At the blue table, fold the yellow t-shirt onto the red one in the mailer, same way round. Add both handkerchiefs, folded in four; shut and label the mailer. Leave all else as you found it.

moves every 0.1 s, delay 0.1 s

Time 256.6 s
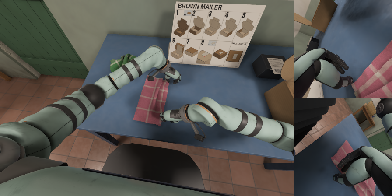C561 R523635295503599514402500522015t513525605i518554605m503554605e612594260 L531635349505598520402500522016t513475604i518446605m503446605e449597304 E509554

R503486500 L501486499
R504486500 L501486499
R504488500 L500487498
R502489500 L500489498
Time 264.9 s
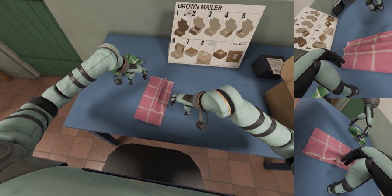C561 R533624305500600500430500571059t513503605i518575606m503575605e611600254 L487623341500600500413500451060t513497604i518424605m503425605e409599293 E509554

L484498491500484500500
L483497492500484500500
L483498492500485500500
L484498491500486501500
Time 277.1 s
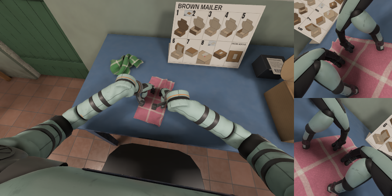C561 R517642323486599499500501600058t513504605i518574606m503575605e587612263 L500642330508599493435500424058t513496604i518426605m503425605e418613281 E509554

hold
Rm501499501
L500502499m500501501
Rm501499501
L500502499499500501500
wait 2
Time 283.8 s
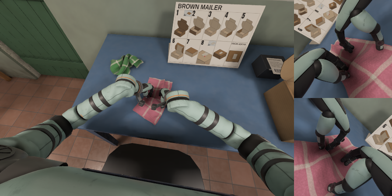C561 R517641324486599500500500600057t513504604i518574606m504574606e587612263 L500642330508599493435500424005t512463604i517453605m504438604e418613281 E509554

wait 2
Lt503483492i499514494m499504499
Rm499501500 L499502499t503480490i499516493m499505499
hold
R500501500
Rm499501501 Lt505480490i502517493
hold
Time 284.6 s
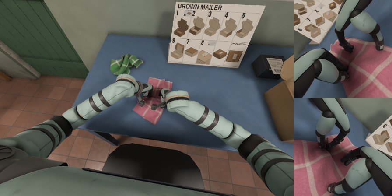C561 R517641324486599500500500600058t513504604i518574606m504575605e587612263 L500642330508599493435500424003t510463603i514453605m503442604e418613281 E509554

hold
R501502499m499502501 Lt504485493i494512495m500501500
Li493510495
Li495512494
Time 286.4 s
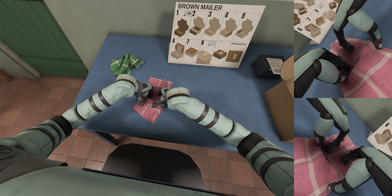C561 R517641324486599495499505600057t513505605i518574606m503574605e586612265 L500642330508599493435500424014t511468604i519448606m503436604e418613281 E509554

Rt500500499 Lt502531495i497476495m500486500
R500500499498500500500t500498500i500501500m500501500 Lt502526494i498490498m500486500
R500500499m499501500 Lt501506498i500502500
Lt499493502i501509502m500500501
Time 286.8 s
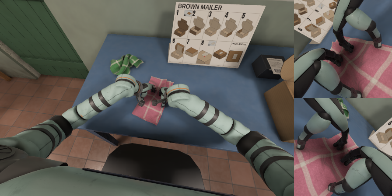C561 R517641324486599491498509600056t513505604i518574606m504574605e586611266 L500642330508599493435500424080t514510602i516414603m504420604e418613281 E509554

Rm499500501 Lt498483504i501511502m500507501
Lt499479504i501513502m500510501
Lt500481502i500511501m500511501
Lt500489500i500506500
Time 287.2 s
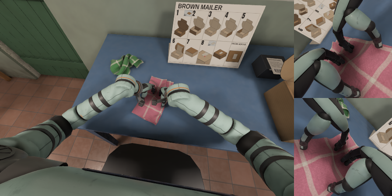C561 R517641324486599491498509600057t513504605i518574606m504574605e586611266 L500642330508599494435500424063t513498605i517426606m504420604e418613281 E509554

Lt500495499i500501499
Li500500499m500505500
Lt500498499i500502499m499506500
Lm499507500
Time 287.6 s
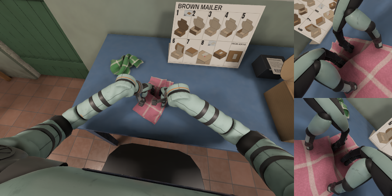C561 R517641324486599491498509600057t513504605i518574606m503574605e586611266 L500642330508599493435500424048t513490605i517432605m504426605e418613281 E509554

Lt500499499i500502500
Lm500505501
Li500501500m500504501
Lt499500500m500504501
hold
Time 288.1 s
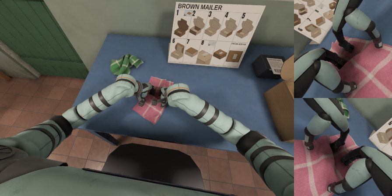C561 R517641324486599491498509600057t513504605i518574606m503574605e586611266 L500642330508599493435500424042t513489604i517435605m504433604e418613281 E509554

hold
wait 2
R501498499m500499501 L500497498
R501495499t500504500i500496500m500496500 L500492498t500496500i500503500m500503500
R499493500500502499500 L499487500499499499500t501492500i500506500m500504500
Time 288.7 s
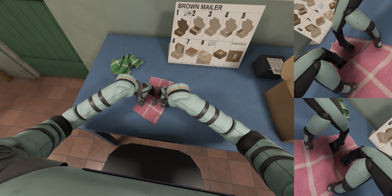C561 R517640324486599491498509600057t513504605i518574606m503574606e586611265 L500641329507599493435500424041t513489604i517435605m503435605e418613281 E509554

R498492500502505498500t500504500 L497486502497497497500t500499500i500499500m500499500
R498494500503508496500t500504500m500498500 L494490503495496494500
R498498500503511494500t500511499i500494499m500496499 L491494505494494491500
R497500501503512493500t500501500i500499500m500499500 L490496506493493491500
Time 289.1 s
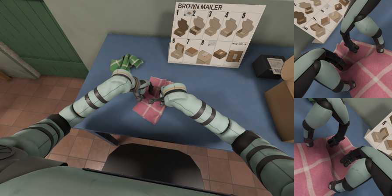C561 R517638324490599494508506599048t513509605i518570606m503570605e582612266 L498637331515598488439500421038t513486604i517435605m503435605e416612282 E509554

R497500501504512494500 L491497506493493491500
R498500501504511494500 L492497505494493492500
R499502500503510495500m500501500 L494497504495494493500
R499504500502506497500 L497498502
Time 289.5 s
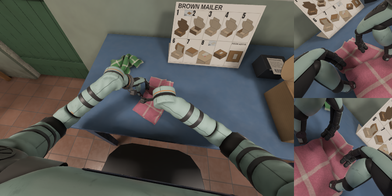C561 R516639325499600500526500597046t513510605i518569606m503569605e573615265 L495635333529594481447499415040t513487604i517434605m503435605e413612279 E509554

R500505499
R501503499 L501499499500500500500
L501499499
hold
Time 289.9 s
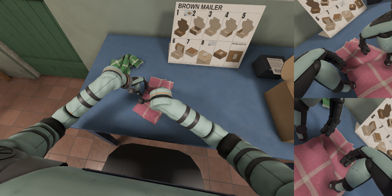C561 R516641325501600502529498596047t513509605i518569606m503569605e571616264 L495635334532593480449499414040t513487604i517434605m503435605e412612278 E509554

hold
R500501499
R500503499
Re503497503
R501501499
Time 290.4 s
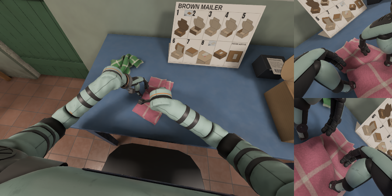C561 R516642325501600502529498596047t513509605i518569606m503569605e571616264 L495635334531593480449499414040t513487604i517434605m503435605e412612278 E509554

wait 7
Rt499499500
hold
hold
Rt500506500i500495500m500495500
Rt500512500i500489500m500489500
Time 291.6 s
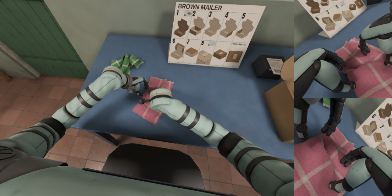C561 R516642326500600501529499596047t513509605i518569606m503569605e572616265 L495636334531593480449499414040t513487604i517434605m503435605e413612278 E509554

Rt500502500i500497500m500497500
Rt501512498i500494498m500498499
Rt502523495i500488497m500494499
Rt502529492i500483496m500491498
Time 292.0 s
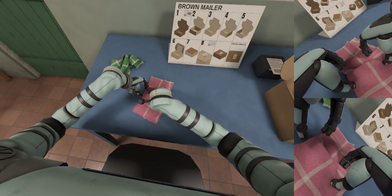C561 R516642326500600501529499596033t513516604i518561605m503563605e572616265 L495636334531593480449499414040t513487604i517434605m503435605e413612279 E509554

Rt502523493i500486497m500491498
Rt501514495i499489497m500492498
Rt500503500i499495499m500495500
R500499499t499499502i500497500m500497501
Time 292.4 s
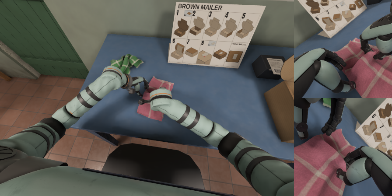C561 R516642325501600502529498596001t514537599i517550603m503553603e572616265 L495636334531593480449499414040t513487604i517434605m503435605e412612278 E509554

Rt500497502i500498500
Rt500497502
Rt500503499i500495499m500497499
R500500499t500506498i500494499m500496499
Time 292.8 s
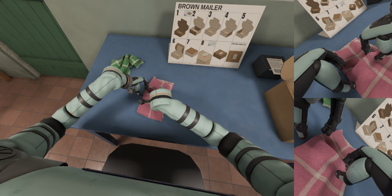C561 R516642326501600502529498596003t514534602i517549603m503552604e572616265 L495636334531593480449499414040t513487604i517434605m503435605e412612278 E509554

hold
hold
R500501499t501507498i500494498m500497499
hold
hold
Rm500497499
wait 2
R501500499500499503500 L501498499
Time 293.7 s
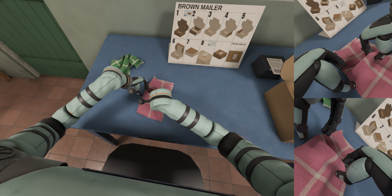C561 R516642326501600502529498596001t513535602i518548604m503550604e572616265 L495636334531593480449499414040t513487604i517434605m503435605e412612278 E509554

R502500498501498506500 L503498498501499500500
R502499498501497509500t501508497 L505498497501498501500
R502498499502497511500 L506498497500497501500
R503498499502497512500i499493498m500497499 L506498497501497501500
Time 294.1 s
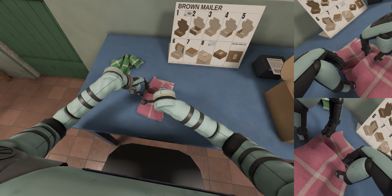C561 R516642325492600503526499596001t514535602i518548604m503550604e576615264 L496635334531593481450499413040t513487604i517434605m503435605e413613278 E509554

R503497499502496512500 L505498497501498501500
R502497499502496512500 L505498497501498501500
R502498499502496511500m501497499e521494496 L506499497501498501500
R501498499502497508500 L505503497500498501500
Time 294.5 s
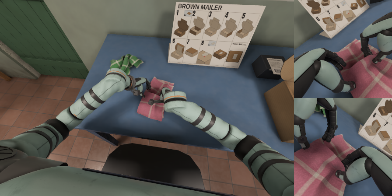C561 R516641325474597505521501598001t514535602i517547604m503549604e585614262 L498635333531594483453499412040t513487604i517434605m503435605e416614278 E509554

R501498499501499505500 L505507497
L504510497
L503511497
L502508498
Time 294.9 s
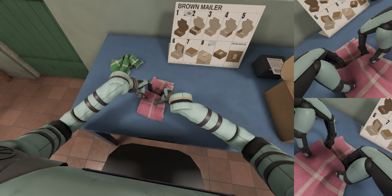C561 R516641325466594506519501598001t514534602i517547604m504548604e589613260 L500639332530594483455499411040t513487604i517434605m503435605e417616276 E509554

L502505499
L501502499
Rt501509497
Lm500499501
